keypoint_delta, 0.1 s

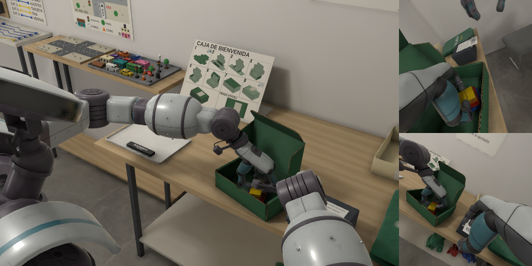R 248 732 806, 1 97 25, 53 -21 82, 49, tips 21 23 153, 29 93 155, 5 93 155. L 178 858 1038, 0 100 0, -96 0 29, 17, tips 24 -32 134, 26 -82 135, 9 -55 79. Base. Camera 898, -1 52 85, 100 1 0

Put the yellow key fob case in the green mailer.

R500500500503499503498501496t500500500i500500500m500500500 L500507500514501496485501505t500495498i501508497m500500500 B500500500
